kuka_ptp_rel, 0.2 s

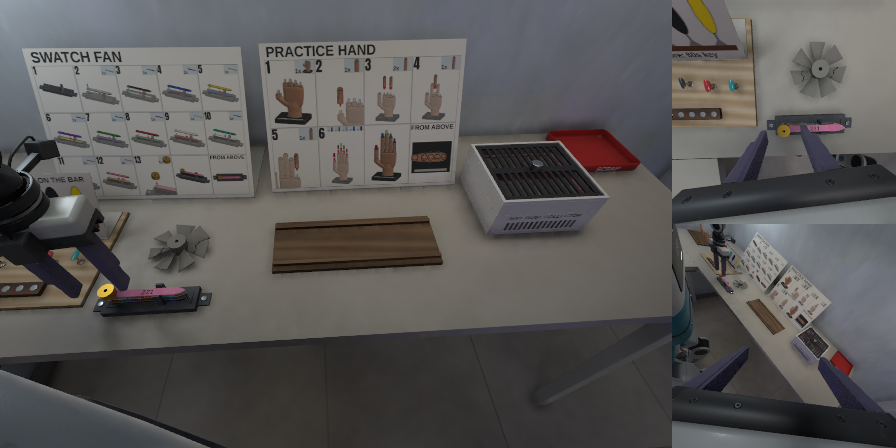R joints 78 120 -39 116 -34 81 -55, 300 -362 422, 54 55 -64, 83 -47 29, 128. L joints 61 103 -74 124 87 -75 -130, 290 457 70, 2 1 -100, 46 -89 0, 60. Torso joints 349. Base. Head 17 49. Camera 145 23 515, 63 19 -75, 29 -96 0

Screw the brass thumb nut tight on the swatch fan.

R: PTP_REL {A1 0.04, A2 0.04, A3 -0.11, A4 0.08, A5 -0.02, A6 -0.07, A7 -0.04}
L: PTP_REL {A1 2.55, A2 5.10, A3 2.40, A4 9.08, A5 -2.91, A6 -1.25, A7 5.19}
